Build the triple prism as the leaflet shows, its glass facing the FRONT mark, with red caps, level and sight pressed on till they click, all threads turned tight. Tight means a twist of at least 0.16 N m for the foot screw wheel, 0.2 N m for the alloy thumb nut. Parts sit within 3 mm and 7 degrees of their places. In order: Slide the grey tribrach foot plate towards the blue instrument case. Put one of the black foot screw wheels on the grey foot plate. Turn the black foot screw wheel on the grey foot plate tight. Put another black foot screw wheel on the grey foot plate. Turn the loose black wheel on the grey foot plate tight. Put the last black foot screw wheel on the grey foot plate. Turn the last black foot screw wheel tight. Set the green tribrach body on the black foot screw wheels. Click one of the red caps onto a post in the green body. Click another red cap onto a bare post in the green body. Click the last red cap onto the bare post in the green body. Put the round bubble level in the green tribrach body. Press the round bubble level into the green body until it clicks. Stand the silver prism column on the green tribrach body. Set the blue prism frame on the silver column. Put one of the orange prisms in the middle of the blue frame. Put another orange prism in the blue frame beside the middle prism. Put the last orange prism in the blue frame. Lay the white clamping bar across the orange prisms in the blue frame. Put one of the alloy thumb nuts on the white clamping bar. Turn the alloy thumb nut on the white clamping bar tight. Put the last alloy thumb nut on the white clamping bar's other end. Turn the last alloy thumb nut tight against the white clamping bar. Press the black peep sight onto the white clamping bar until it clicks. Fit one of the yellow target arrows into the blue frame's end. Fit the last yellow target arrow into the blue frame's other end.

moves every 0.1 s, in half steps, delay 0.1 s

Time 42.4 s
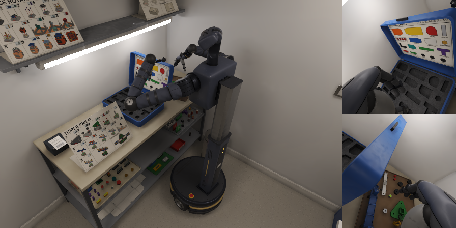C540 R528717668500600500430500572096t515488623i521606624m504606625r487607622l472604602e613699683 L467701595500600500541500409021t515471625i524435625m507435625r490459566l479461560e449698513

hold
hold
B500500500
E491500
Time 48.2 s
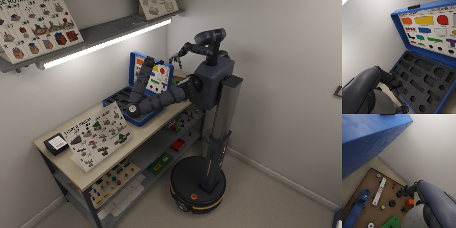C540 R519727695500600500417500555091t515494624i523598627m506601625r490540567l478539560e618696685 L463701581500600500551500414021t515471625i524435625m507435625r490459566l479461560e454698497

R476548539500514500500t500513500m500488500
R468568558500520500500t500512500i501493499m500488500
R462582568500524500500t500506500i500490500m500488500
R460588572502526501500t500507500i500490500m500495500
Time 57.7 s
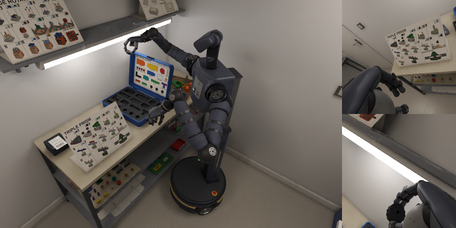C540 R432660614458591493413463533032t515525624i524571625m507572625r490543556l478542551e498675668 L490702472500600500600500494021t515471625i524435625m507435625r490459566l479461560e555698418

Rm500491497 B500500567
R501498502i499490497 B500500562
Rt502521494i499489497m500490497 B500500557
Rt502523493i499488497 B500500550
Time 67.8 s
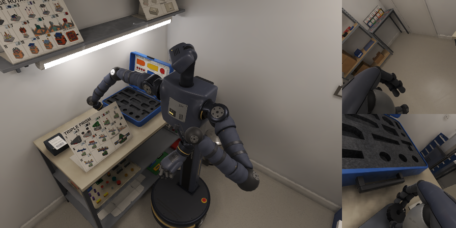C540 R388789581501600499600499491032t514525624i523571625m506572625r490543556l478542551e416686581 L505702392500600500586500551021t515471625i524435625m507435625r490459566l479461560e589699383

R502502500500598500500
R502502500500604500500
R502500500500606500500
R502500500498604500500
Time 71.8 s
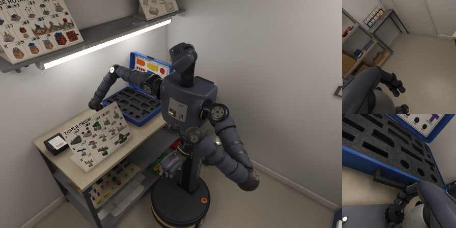C540 R389789581500600500588501548033t515522624i523571625m506569625r490540565l479539559e415681581 L505701392500600500586500551021t515471625i524435625m507435625r490459566l479461560e589699383

R500500500500594500500t504531490i499486496m499484494r500500497
R502500500500602500500t505529491i498485496r500500497l501501497
R502500500500604500500t505526492i499487497m500485495
R502500500498604500500t504523494i499489498m500487496r500500497
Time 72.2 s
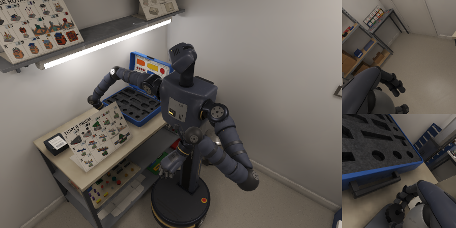C540 R389789581500600500598500482031t514523624i524570625m506569625r490540561l479540555e416684582 L505701392500600500586500551021t515471625i524435625m507435625r490459566l479461560e589699383

R502500502498604500500t503520495i499491498m500490497r500501497l500500498
R502500502498604498500t503518496i499493498m500491497l500500498
R502500500500604498500t503515497i499494499m500492498r500501498l500500498
R504500500500602500500t503513498i499495499m500493498r500501498l500501498
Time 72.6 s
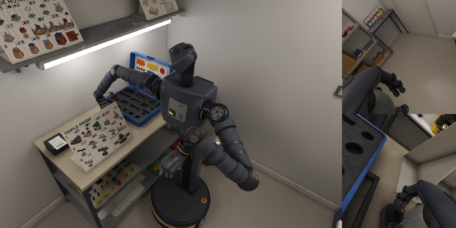C540 R388789581500600499559499419032t514522624i524570625m506569625r490541558l479540553e417682582 L505702392500600500586500551021t515471625i524435625m507435625r490459566l479461560e589699383

R504500500500602500500
R504500500500604500500r500501499
R504502500500604500500t503513497i499496499m499494498r500501499l500501499
R504502500500596500500
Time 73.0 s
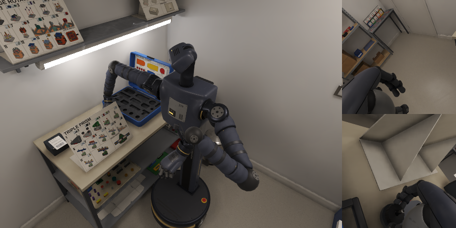C540 R388789581500600500479500402033t514522624i523570625m506569625r490542556l478541551e414672580 L505702392501600500586500551021t515471625i524435625m507435625r490459566l479461560e589699383

R504500500500586500500t503511498l500501500
R504500500500562500500t501505499i500498499m500497499
R504502500500536500500t500499500i501500500m501500500l500499500
R504502500500516500500t500498500i500501500m501501500
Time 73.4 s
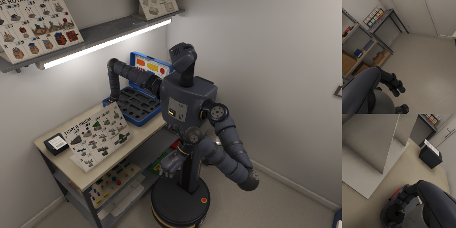C540 R389789581500600500437500422034t514521624i523571625m506570625r490542556l478542551e414668579 L505702392501600500586500551021t515471625i524435625m507435625r490459566l479461560e589699383

R504500500t500497500i500502500m500502500
Rt501496500i500504500m500503500
Rt500495500i500506500m500507500r500498502l500500502
R502500500t501497500i500504500m500508499r500498506l501499503
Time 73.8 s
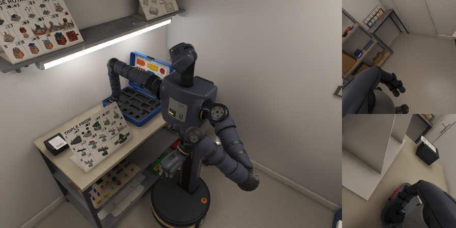C540 R389789581500600500436500423041t514518624i524574625m506573626r490542556l478541551e414668579 L505701392500600500586500551021t515471625i524435625m507435625r490459566l479461560e589699383

Rm500505499l501499506
R500500498500488500500m500501500l501499505
R498500498500458500500r500500502
R498500500500428500500r500500502l500500502
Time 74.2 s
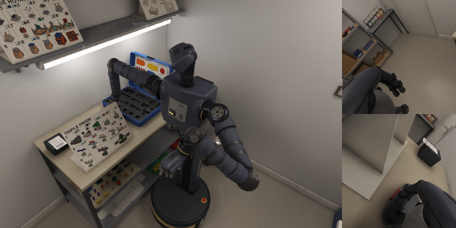C540 R389789581500600500447500415047t515516624i523577625m506578625r490540562l479539557e414669579 L505702392500600500586500551021t515471625i524435625m507435625r490459566l479461560e589699383

R500500500500408500500m500499500r500500502l500500502
R500500500498400500500r500500502
R502500500500396500500r500500502
R502500502500396500500l500500501
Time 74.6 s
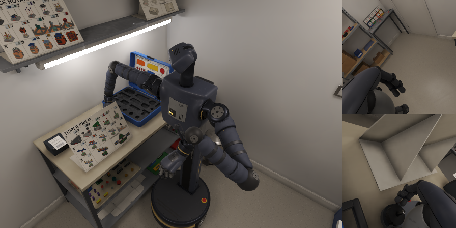C540 R389789581499600499515499401047t515516624i523577625m506578625r490540565l478539559e415675581 L505701392500600500586500551021t515471625i524435625m507435625r490459566l479461560e589699383

R500498502502398500500
R500500502502398500500r500500501
R500500500500396500500
R500500500500394498500
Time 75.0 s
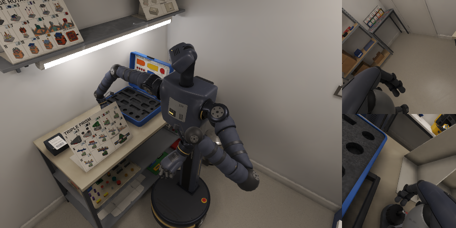C540 R389790581499600499579500439047t515516624i523577625m506578625r490540566l478539559e417683582 L505702392500600500586500551021t515471625i524435625m507435625r490459566l479461560e589699383

R500498498502394500500
R500498498502394500500t500505500i500496500m500495500
R500498498500394500500
R500500498500400500500i500496500m500495500
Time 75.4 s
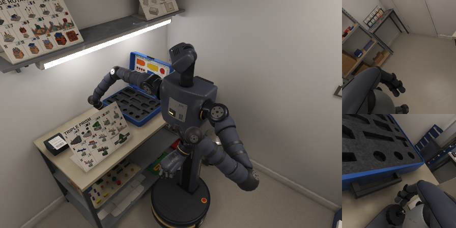C540 R389789581500600499599500513041t515519624i523574625m506574625r490540566l478539559e416683581 L505702392501600500586500551021t515471625i524435625m507435625r490459566l479461560e589699383

R500500498500412500500t500500501i500496500m500495500
R500500498500434500500t500498500i500496500
R500500498500468500500t500502500i500499500m500499500
R500500500502506500500t501517497i499494499m500493498r500500498l501500499
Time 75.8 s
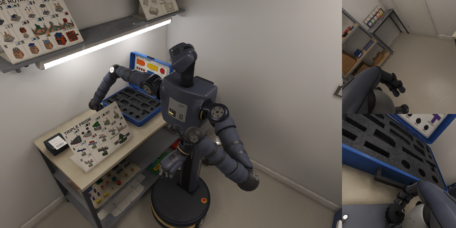C540 R389789581500600499582500557037t515519624i524571625m506570625r490540566l478539559e415680581 L505702392500600500586500551021t515471625i524435625m507435625r490459566l479461560e589699383

R500500500502542500500t502531491i499487497m500487495r500500497l501500497
R500500500500570500500t503529491i499486496m500486494
R502500502498590500500t504529491i498485496m499485494r500500497
R502500502500602500500t504527492m499485495r500500497l500500498
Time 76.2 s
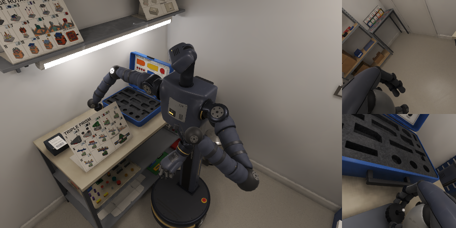C540 R389790581500600500599500515032t514523624i524570625m506569625r491540563l479539557e416683581 L505702392501600500586499551021t515471625i524435625m507435625r490459566l479461560e589699383

R502500502500604498500t504524493i498488497m499487496l500500498
R504500500498604500500t504520495i499490498m500490497r500500497l500501498
R504500500500606500500t503517496i499492498m500492497r500500497l501501498
R504500502500604498500t503515497i499494499m501494498l500501498
